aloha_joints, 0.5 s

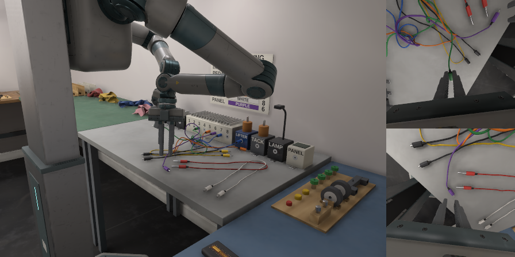R joints 57 25 -110 134 -123 92 74, 241 -118 76, -17 -14 -98, 65 -76 0, 22. L joints 80 16 -118 123 -106 80 47, 352 90 121, -11 22 -97, -91 -43 0, 13. Torso joints 874. Base. Camera -338 -924 460, 64 72 -28, 75 -66 0
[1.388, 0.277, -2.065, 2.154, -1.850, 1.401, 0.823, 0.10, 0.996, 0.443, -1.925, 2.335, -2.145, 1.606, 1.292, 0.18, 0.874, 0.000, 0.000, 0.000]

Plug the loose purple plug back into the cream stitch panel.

[1.388, 0.277, -2.065, 2.154, -1.850, 1.401, 0.824, 0.00, 1.098, 0.265, -2.094, 2.337, -2.185, 1.645, 0.795, 0.18, 0.874, 0.000, 0.000, 0.000]
